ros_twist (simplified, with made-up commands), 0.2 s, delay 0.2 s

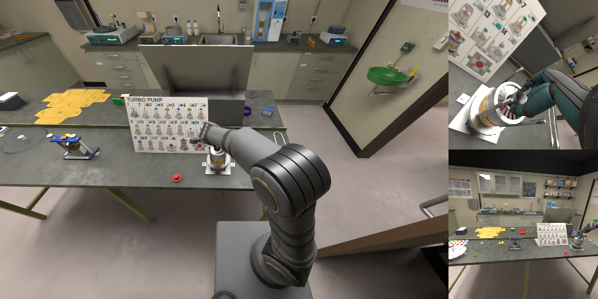R 483 192 164, 4 -2 -100, 98 -20 4, 21, tips 13 16 104, 13 63 105, 5 36 62. Base. Head 0 50. Camera 16 159 688, 64 0 -77, 0 -100 0

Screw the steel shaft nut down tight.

twist: {linear: {x: -0.001, y: -0.003, z: -0.002}, angular: {x: 0.01, y: -0.04, z: 1.02}}
gripper: {position: 0.021}
thumb: {thumb_x: 0.000, thumb_y: 0.000, thumb_z: 0.000}
index: {index_x: 0.000, index_y: 0.000, index_z: 0.000}
middle: {middle_x: 0.000, middle_y: 0.000, middle_z: 0.000}
cmd_vel: {linear: {x: 0.000, y: 0.000}, angular: {z: 0.00}}
head: {pan: 0.00, tilt: 0.00}
